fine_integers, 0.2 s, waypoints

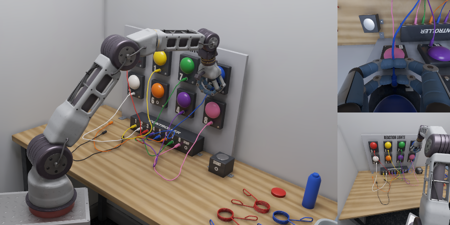R 583 -657 321, 19 -25 -95, 80 60 0, 0, tips 18 -5 129, 18 5 129, -18 12 130, -18 -11 130. Base. Camera -925 -73 893, 89 -24 -39, -23 -97 8
58311,-65685,32136,12727,25527,-2061,0,1843,-542,12910,1842,549,12923,-1842,1167,13015,-1842,-1073,12987,0,0,0

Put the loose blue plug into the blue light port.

58060,-65320,32434,12489,25524,-2113,0,1847,1291,11305,1842,-2289,10313,-1842,-1930,10417,-1842,1899,10520,26,-33,-3
